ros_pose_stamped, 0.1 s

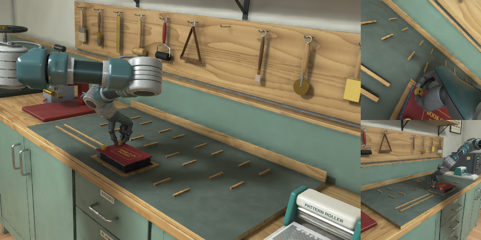R 495 -273 70, 2 0 -100, 88 -47 2, 13, tips 14 35 124, 24 63 125, 5 63 125, -10 43 55, -22 42 51. Base. Camera -762 -842 612, 92 24 -31, 28 -96 6
pose: {position: {x: 0.4952, y: -0.2732, z: 0.0702}, orientation: {x: 0.858, y: 0.514, z: 0.009, w: 0.006}}
gripper: {position: 0.0129}
thumb: {thumb_x: 0.0141, thumb_y: 0.0350, thumb_z: 0.1236}
index: {index_x: 0.0239, index_y: 0.0629, index_z: 0.1253}
middle: {middle_x: 0.0055, middle_y: 0.0629, middle_z: 0.1252}
ring: {ring_x: -0.0098, ring_y: 0.0428, ring_z: 0.0555}
little: {little_x: -0.0220, little_y: 0.0417, little_z: 0.0505}
base: {forward: 0.0000, left: 0.0000, turn_left: 0.000}

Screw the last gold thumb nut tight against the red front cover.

pose: {position: {x: 0.4965, y: -0.2725, z: 0.0703}, orientation: {x: 0.958, y: 0.286, z: 0.000, w: 0.008}}
gripper: {position: 0.0000}
thumb: {thumb_x: 0.0172, thumb_y: 0.0457, thumb_z: 0.1200}
index: {index_x: 0.0224, index_y: 0.0547, index_z: 0.1226}
middle: {middle_x: 0.0055, middle_y: 0.0573, middle_z: 0.1230}
ring: {ring_x: -0.0100, ring_y: 0.0423, ring_z: 0.0559}
little: {little_x: -0.0215, little_y: 0.0417, little_z: 0.0509}
